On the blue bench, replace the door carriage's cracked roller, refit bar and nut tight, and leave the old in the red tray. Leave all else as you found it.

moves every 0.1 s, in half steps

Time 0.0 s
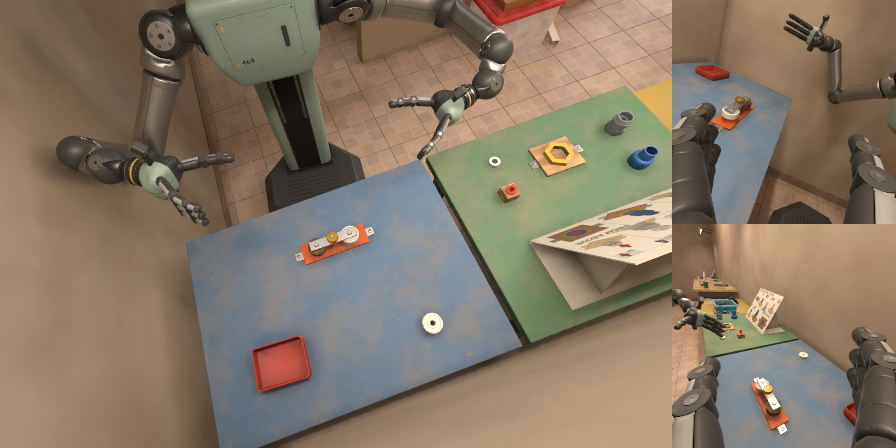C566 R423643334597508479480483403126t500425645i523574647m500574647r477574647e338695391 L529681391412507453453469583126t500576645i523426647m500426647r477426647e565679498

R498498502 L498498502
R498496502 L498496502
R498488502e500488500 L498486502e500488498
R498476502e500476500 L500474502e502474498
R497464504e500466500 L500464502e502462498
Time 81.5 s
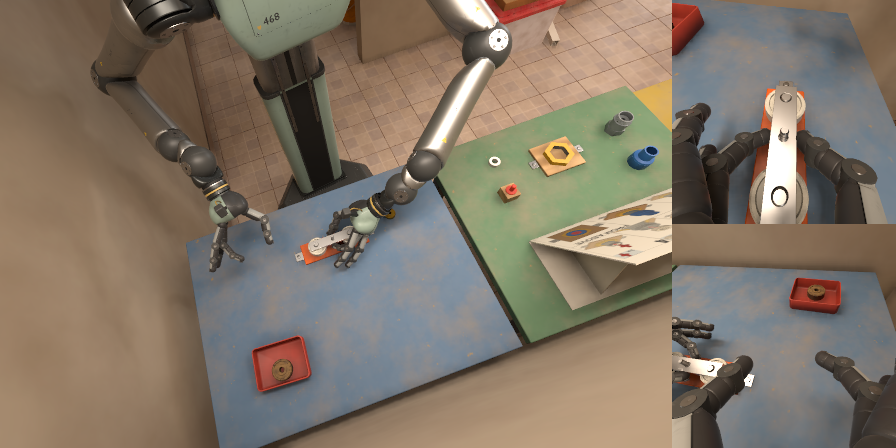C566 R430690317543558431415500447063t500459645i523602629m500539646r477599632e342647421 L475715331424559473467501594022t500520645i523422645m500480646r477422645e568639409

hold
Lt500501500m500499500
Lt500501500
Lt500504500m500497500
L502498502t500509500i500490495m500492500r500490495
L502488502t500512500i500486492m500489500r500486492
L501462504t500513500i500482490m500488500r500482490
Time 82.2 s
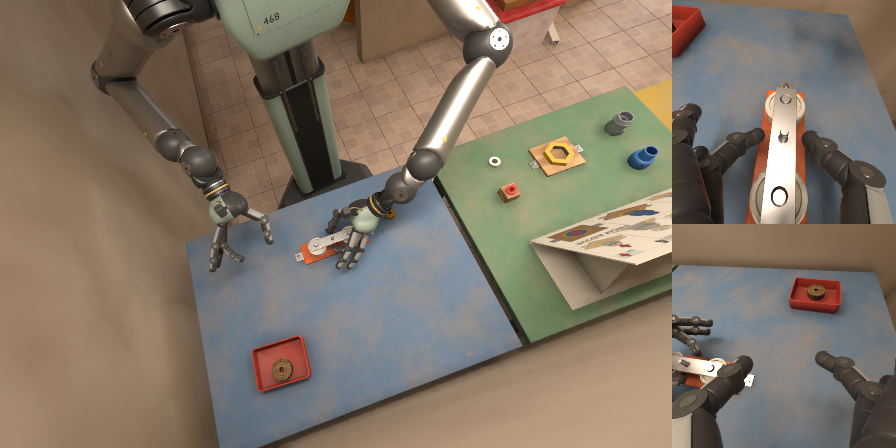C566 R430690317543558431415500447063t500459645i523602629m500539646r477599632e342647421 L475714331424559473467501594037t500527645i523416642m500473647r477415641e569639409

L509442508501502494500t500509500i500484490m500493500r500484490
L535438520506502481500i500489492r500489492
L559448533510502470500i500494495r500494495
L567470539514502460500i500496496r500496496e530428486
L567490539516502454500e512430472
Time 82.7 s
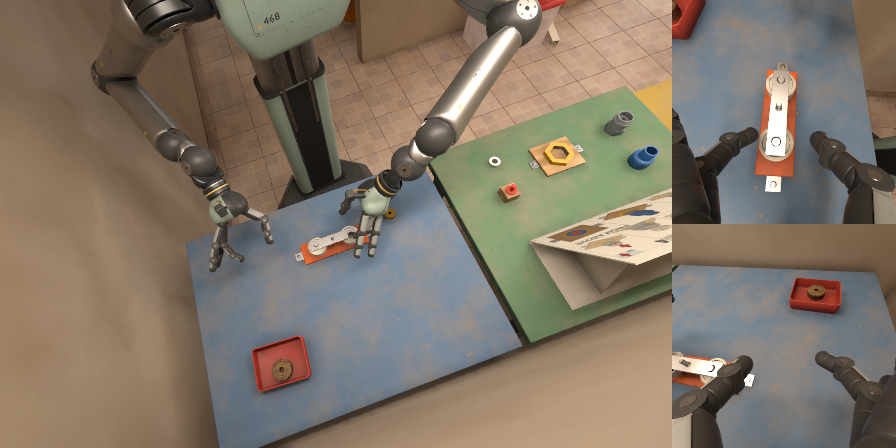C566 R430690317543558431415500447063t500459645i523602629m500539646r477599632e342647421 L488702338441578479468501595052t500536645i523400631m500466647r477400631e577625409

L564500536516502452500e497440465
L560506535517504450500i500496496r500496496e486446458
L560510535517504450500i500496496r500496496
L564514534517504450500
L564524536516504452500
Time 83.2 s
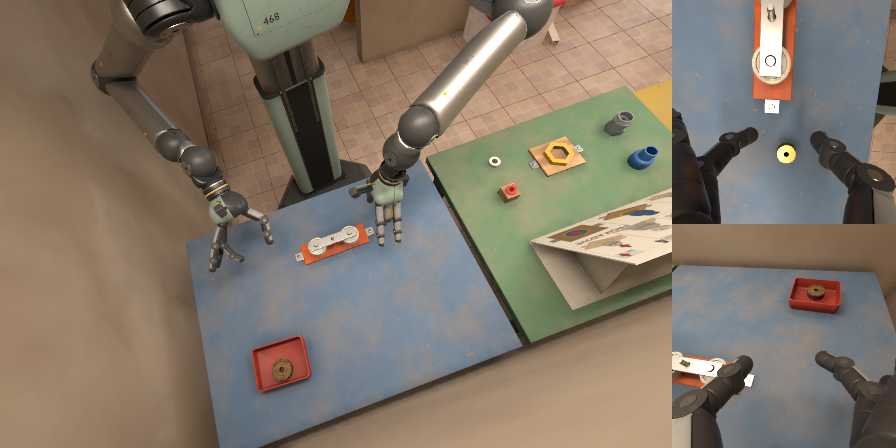C566 R430690317543558431415500447063t500459645i523602629m500539646r477599632e342647421 L506705347481598493472502596052t500536645i523401632m500466647r477400632e574612400

L562534535515502456500
L546542526510502470500
L527540516506502483500
L511524508504500493500
hold
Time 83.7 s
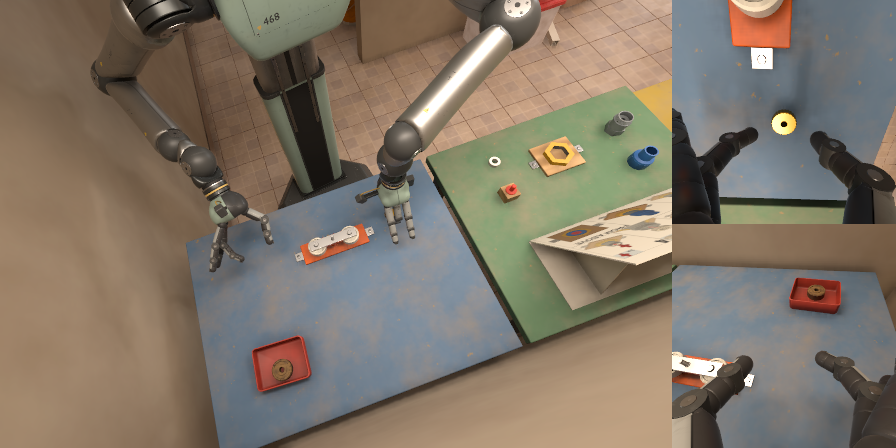C566 R430690317543558431415500447063t500459645i523602629m500539646r477599632e342647421 L515714352500600500473500596052t500536645i523401632m500466647r477400632e568613394

hold
L501510504t500499500i500497497m500501500r500497497e498496498
L502520502t500496500m500504500e495504497
L500526500t500495500m500505500
L500528502t500495500m500505500
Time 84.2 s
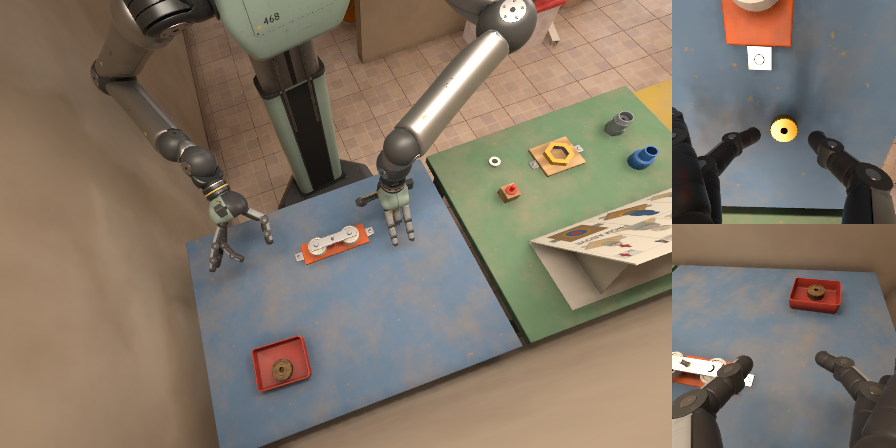C566 R430690317543558431415500447063t500459645i523602629m500539646r477599632e342646421 L515718351500600500473500596046t500533645i523401633m500469647r477401632e567614393

L502524502t500495500m500505500
L502518502t500495500m500505500
Lt500495500m500505500
Lt500494500m500505500
Lt500494500m500505500
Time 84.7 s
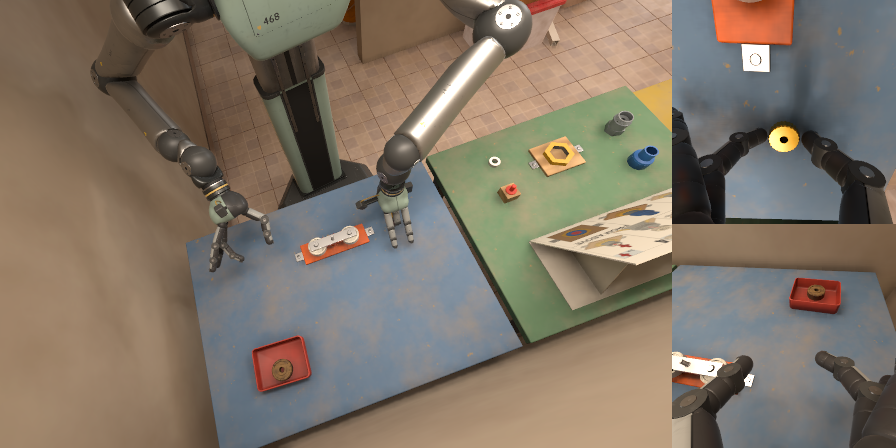C566 R430690317543558431415500447063t500459645i523602629m500539646r477599632e342646421 L515722351500600500473500596032t500526645i523401633m500476647r477401632e566617394

Lt500495500m500505500
Lt500495500m500505500
Lt500499499m500502499
Lt500495498i500497498m500508497r500498498
Lt500490497i500501500m500515495r500501501
Lt500488496i500504503m500518494r500504503
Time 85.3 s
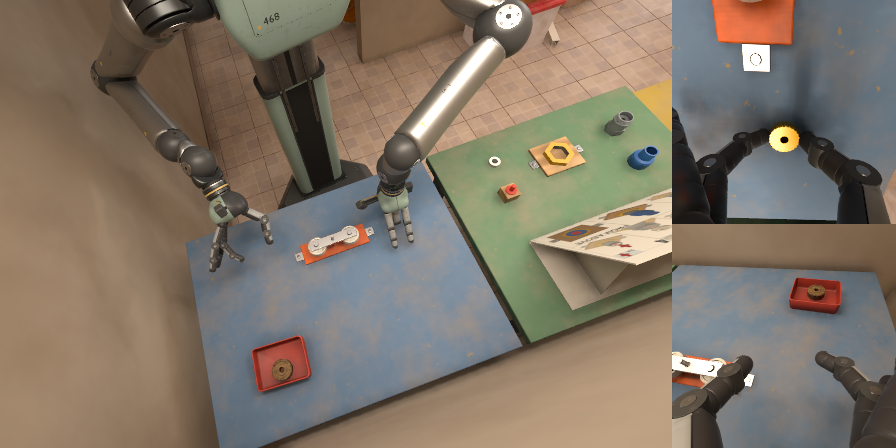C566 R430690317543558431415500447063t500459645i523602629m500539646r477599632e342646421 L515722351500600500473500596026t500523645i523401632m500479646r477402633e566616394

Lt500488496i500506505r500506504
Lt500488496i500506505m500517494r500506504
Li500507505r500507504
L502498502r500507504
Li500504503r500507504
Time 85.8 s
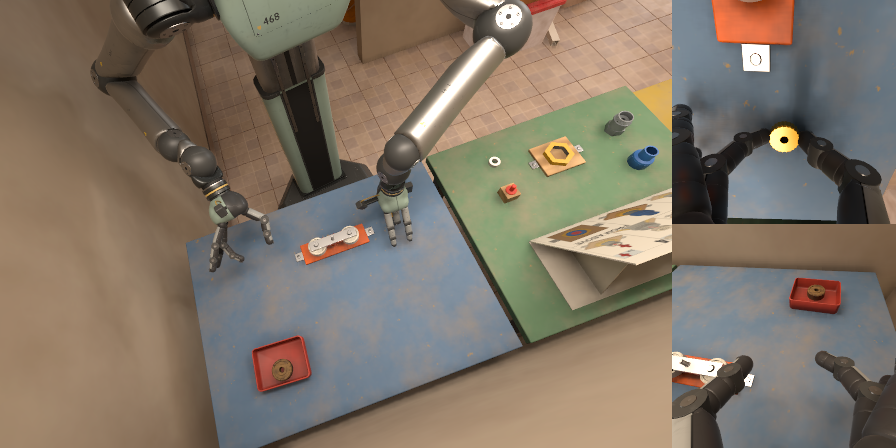C566 R430690317543558431415500447063t500459645i523602629m500539646r477599632e342646421 L515722352500600500473500596025t500522645i523410639m500480646r477411639e566617394

Li500505503r500507504
L502498502r500507504
Li500502501r500507504
Li500502501
L502488502
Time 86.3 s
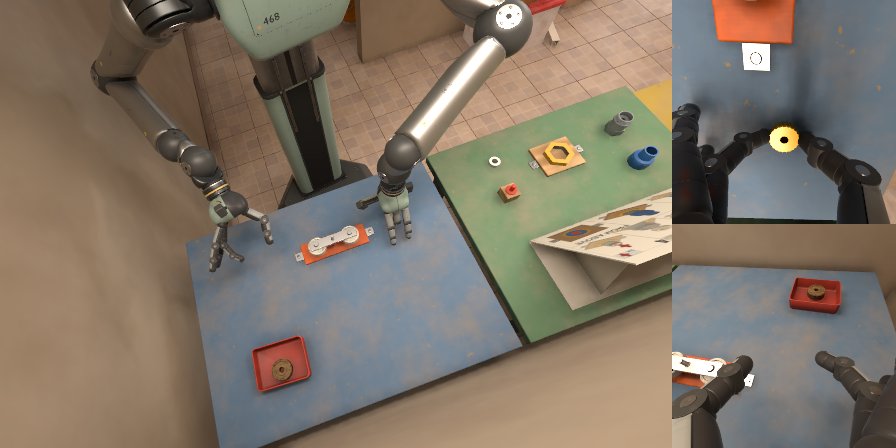C566 R430690317543558431415500447063t500459645i523602629m500539646r477599632e342646421 L515722351500600500473500596025t500522645i523414642m500480646r477421645e566616394

L502470502
L486450497i500502501
L464436484
L441434471
L418442460i500502501e433468447
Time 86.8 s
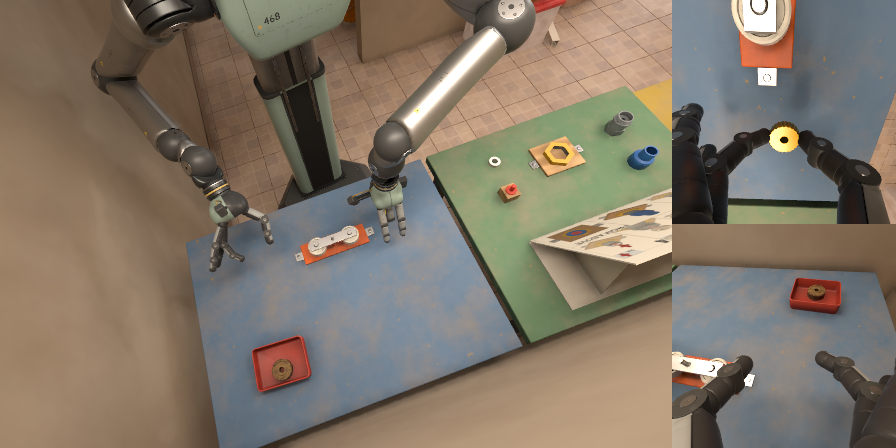C566 R430690317543558431415500447063t500459645i523602629m500539646r477599632e342646422 L510711349500600500473500596025t500522645i523416643m500480646r477422645e563611390

L404454451e411456438
L402464449e400464442
L404472451e401478455
L411482457i500502501e403494465
L430490465e419498477
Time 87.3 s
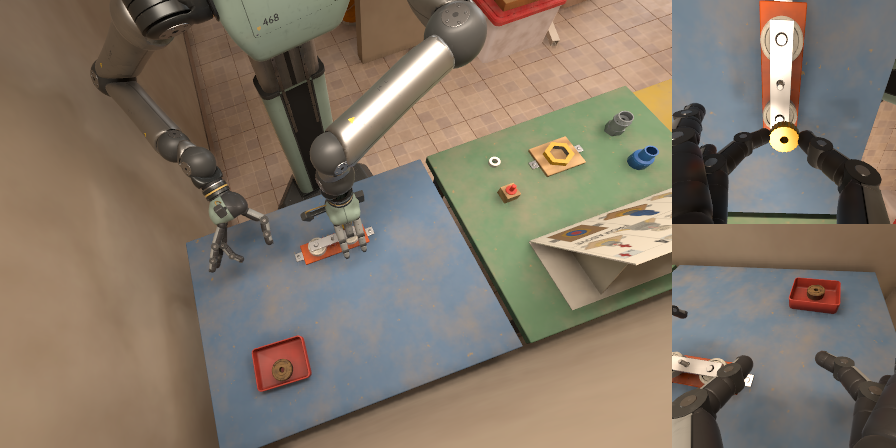C566 R430690317543558431415500447063t500459645i523602629m500539646r477599632e342647421 L482700335501600500473500596025t500522645i523418644m500480646r477422645e538603376

L450502477
L474510488
L491510496
L500508500
hold
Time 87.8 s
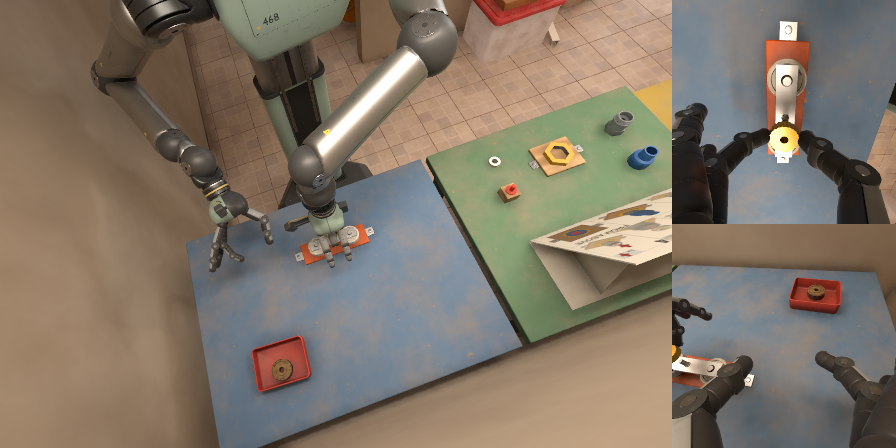C566 R430690317543558431415500447063t500459645i523602629m500539646r477599632e342647421 L475703331501600500473500596025t500522645i523419644m500480646r477422645e529605374

hold
hold
L499500504
L499504504
L499508504
L499508504
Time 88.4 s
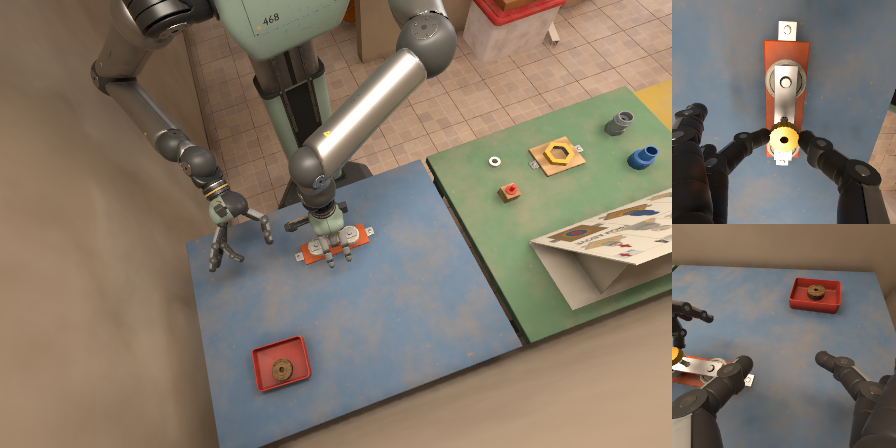C566 R430690317543558431415500447063t500459645i523602629m500539646r477599632e342647422 L475704331500600500473500596025t500522645i523419644m500480646r477422645e528606374

L500508502
L502506502
L502508502
L502508502
L501510504
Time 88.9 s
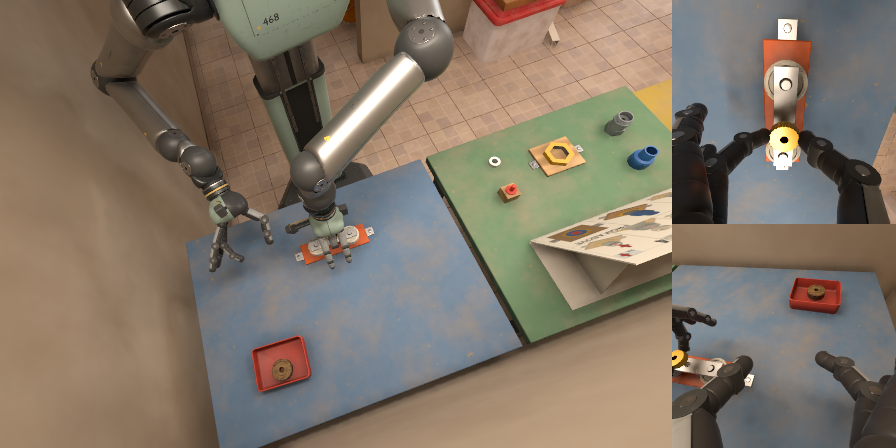C566 R430690317543558431415500447063t500459645i523602629m500539646r477599632e342647421 L475707331500600500473500596025t500522645i523419644m500480646r477422645e528607374

L501510504
L502510502
L502508502
L502506502
L502498502
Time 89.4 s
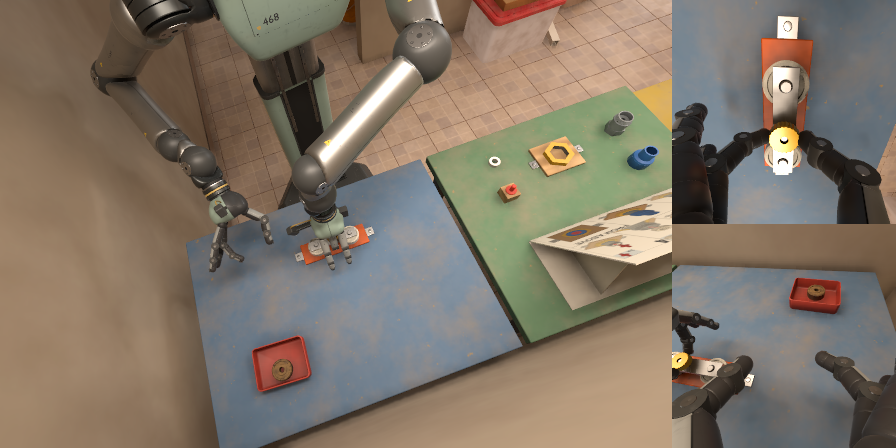C566 R430690317543558431415500447063t500459645i523602629m500539646r477599632e342647421 L475709331500600500473500596025t500522645i523419644m500480646r477422645e527609375

hold
hold
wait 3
L502498502500504500500
L502498502500522500500
L502498502500548500500
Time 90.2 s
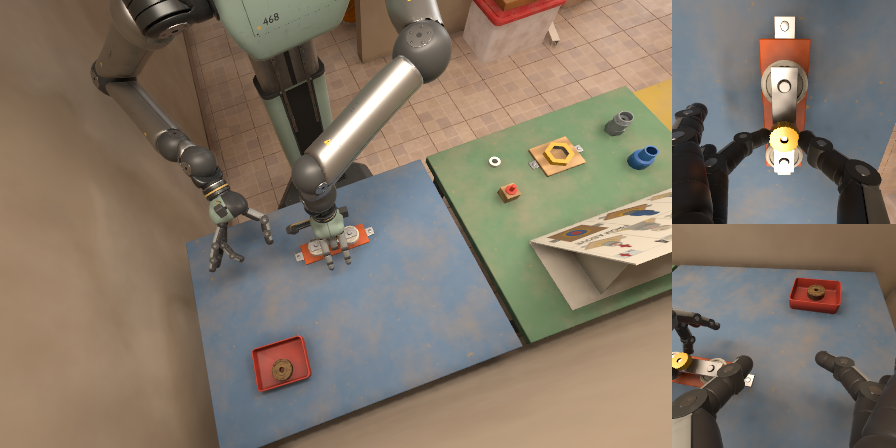C566 R430690317543558431415500447063t500459645i523602629m500539646r477599632e342647421 L475709331500600500480500598025t500522645i523419644m500480646r477422645e527609374

L502498502500578500500
L500498502500600500500e491470496
L500498502498608500500
L500498502500612500500e486462497
L500498502500614500500
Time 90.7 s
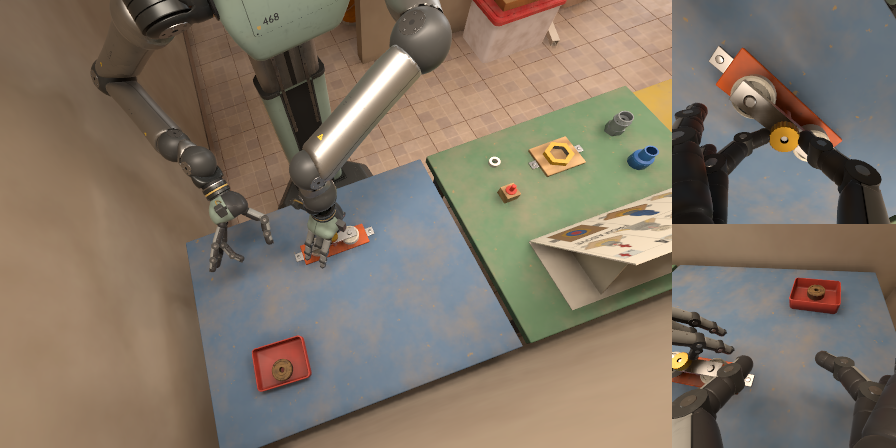C566 R430690317543558431415500447063t500459645i523602629m500539646r477599632e342647421 L475709331500600500564500577025t500522645i523419644m500480646r477422645e525601373

L500498502500612500500e488478498
L502496502500612500500e498496500
L500496502500612500500e496498499
L500498502500612500500e492496498
L500498502498614500500e498502500
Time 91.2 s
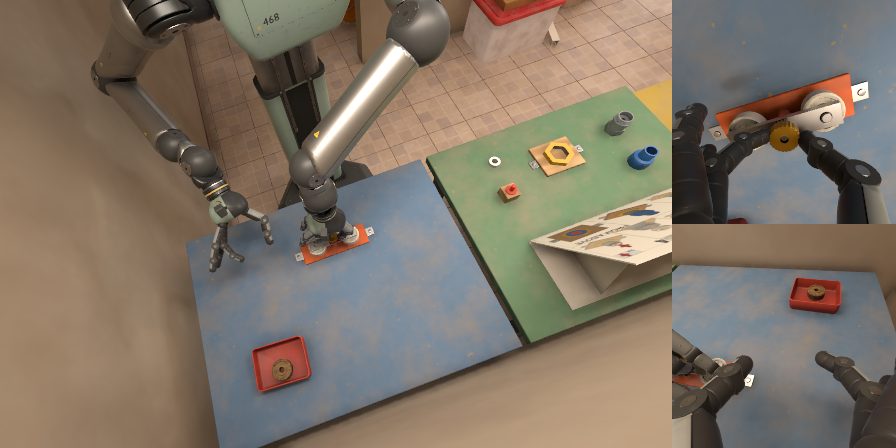C566 R430690317543558431415500447063t500459645i523602629m500539646r477599632e342647421 L475709331500600500600500493025t500523645i523419644m500480646r477422645e524598373

L500498502498612500500e498508498
L500498502500612498500e494502501
L500498502500612498500e494502501
L500496502498612500500e496496497
L500498502498610500500e498500500
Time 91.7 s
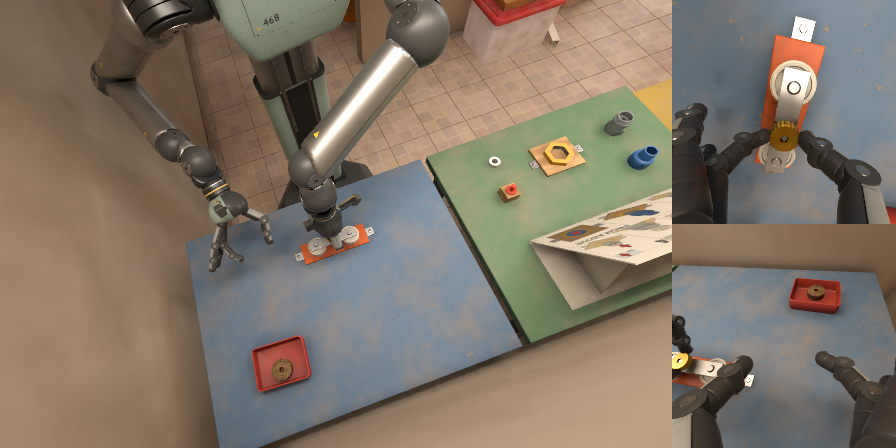C566 R430690317543558431415500447063t500459645i523602629m500539646r477599632e342647421 L475709331500600500533500406025t500522645i523419644m500480646r477422645e524598373

L500498502500610500500e496506499
L500496502500612500500e496498499
L500498502498612500500e496498497
L500498502498612500500e496500497
L500496502500614500500e498504500
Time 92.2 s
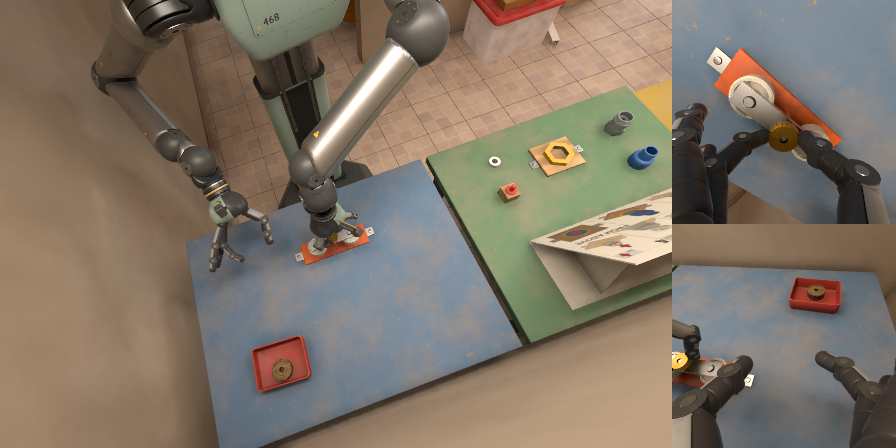C566 R430690317543558431415500447063t500459645i523602629m500539646r477599632e342647421 L475709331500600500444500417025t500522645i523419644m500479646r477422645e524598373

L500498502500614500500e498506500
L500498502498610500500e498504498
L500496502498612500500e498496500
L500496502500608500500e496498499
L500498502500592500500
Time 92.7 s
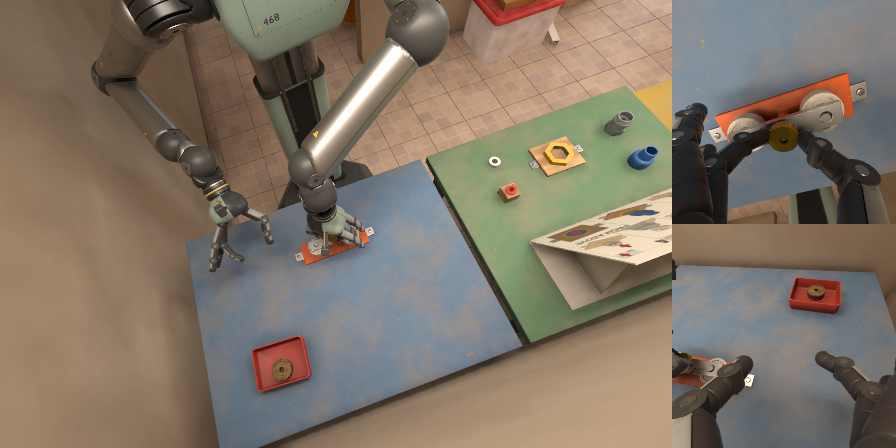C566 R430690317543558431415500447063t500459645i523602629m500539646r477599632e342647421 L475709331500600500400500508025t500522645i523419644m500479646r477422645e523598373

L500498502500572500500
L500496502500542500500
hold
hold
hold
Lt500494498m500509497
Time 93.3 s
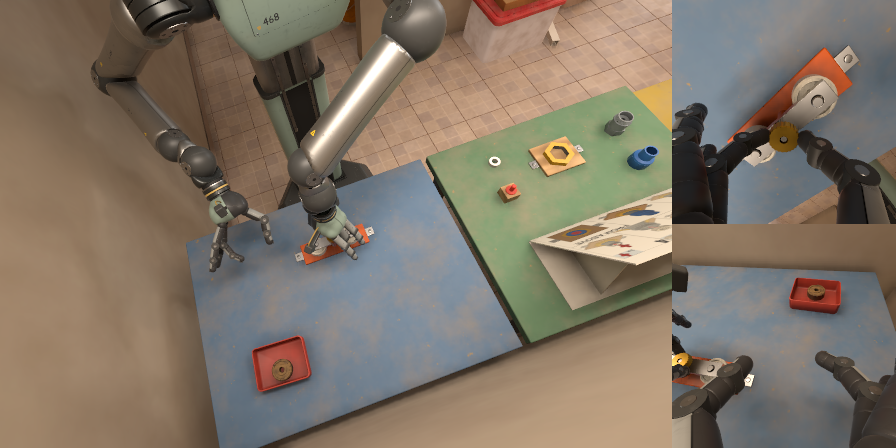C566 R430690317543558431415500447063t500459645i523602629m500539646r477599632e342647422 L475709331500600500414500551025t500522645i523419644m500479646r477422645e522595372

Lt500499500m500501500
Lt500501500m500499500
L501498504500494500500t500501500
L501498504500476500500t500501500m500500499
L501500504500452502500t500501500m500499500
L502500502500422502500t500505500i500499499m500496500r500498499
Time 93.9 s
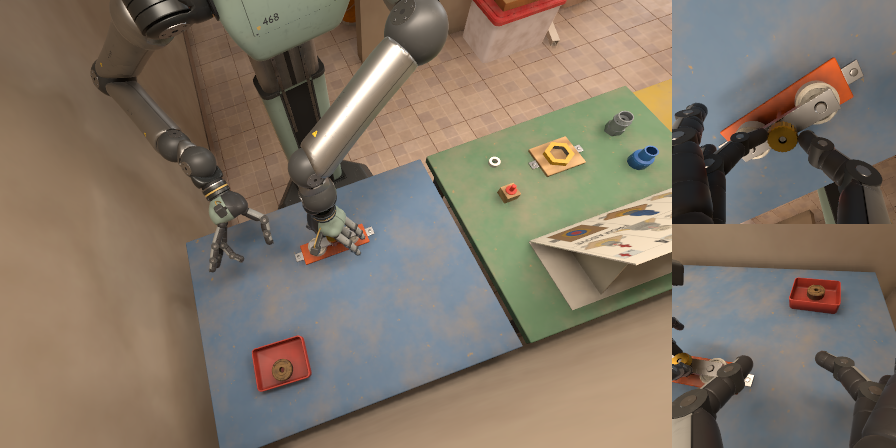C566 R430690317543558431415500447063t500459645i523602629m500539646r477599632e342647422 L474709331500600500404500527030t500524645i523419644m500476647r477422645e523597373

L504500503500398500500t500506500i500489493m500494500r500487493
L503498505500390500500i500486492m500495500r500486492
L501498504500388500500i500487492m500498500r500486492
L502500502500390500500i500487491r500489492
L502500502500388500500i500494495r500490492
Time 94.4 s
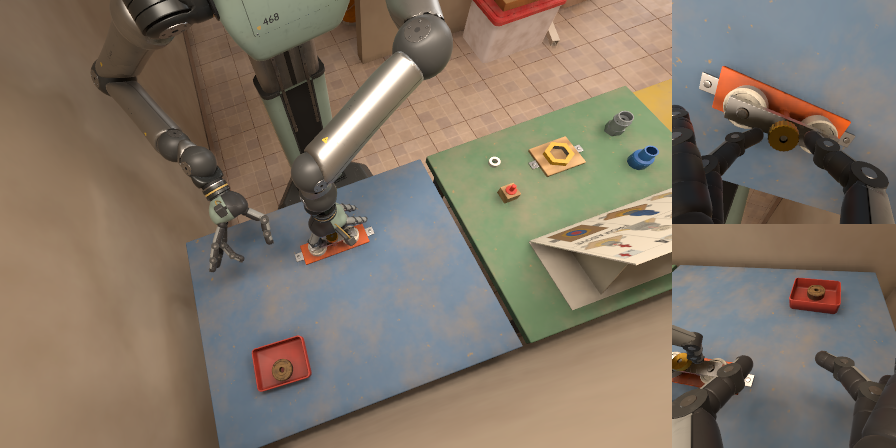C566 R430690317543558431415500447063t500459645i523602629m500539646r477599632e342647422 L475709331500600500427500431040t500529645i523404635m500472647r477405635e527606374

L502500502500388500500i500492493r500492493
L501498504500388500500i500493494r500494495
L501498504500388500500i500496496e499516504
L502498502500388500500i500496496e498506502
L500498502500390500500i500498498e494500499
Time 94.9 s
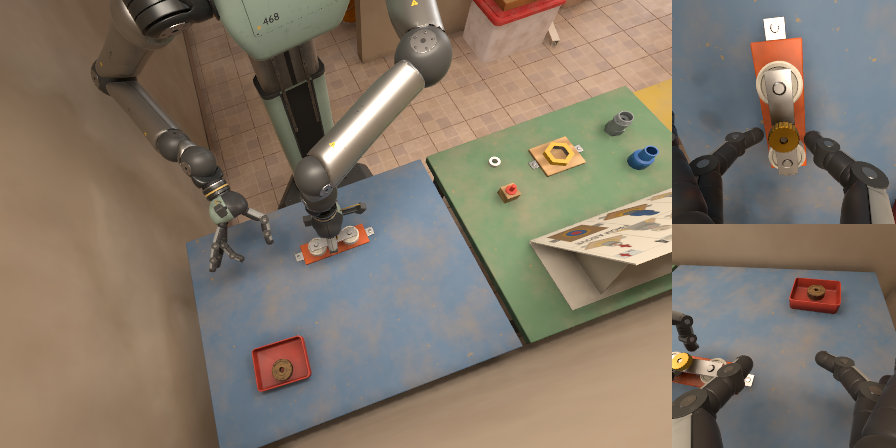C566 R430690317543558431415500447063t500459645i523602629m500539646r477599632e342647422 L475709331500600500514500401040t500530645i523399631m500472647r477397629e528612375

L499498504500390500500e496496499
L500498502500388500500e498502502
L502498502500386500500e498504502
L502498502500390500500e496496499
L502498502498390500500e498500500
